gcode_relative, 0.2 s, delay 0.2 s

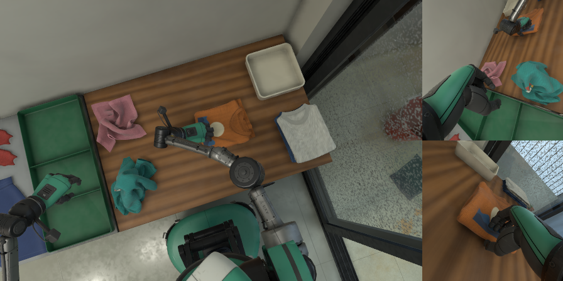R 569 -110 20, -2 -21 -98, -5 -98 21, 29, tips 15 25 124, 21 69 125, 4 69 125, -12 69 122, -28 70 109. L 474 336 250, 0 -1 -100, -70 72 -1, 14, tips 15 -26 124, 15 -67 126, 7 -44 75, -10 -40 66, -22 -40 59. Base. Camera 341 -74 1164, 16 -5 -99, -32 -95 0

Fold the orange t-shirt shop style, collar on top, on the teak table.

T1 G91 G1 X-0.3 Y-2.5 Z0.2 A0.0 B0.0 C0.0 S16.3
T1 M100 (thumb) 0.1 2.2 0.0
T1 M100 (index) 0.0 -3.4 0.0
T1 M100 (middle) 0.0 -2.9 0.1
T1 M100 (ring) 0.0 -3.0 0.1
T1 M100 (little) -0.1 -3.2 0.0
T2 G91 G1 X0.0 Y0.0 Z0.0 A0.0 B0.0 C0.0 S14.6
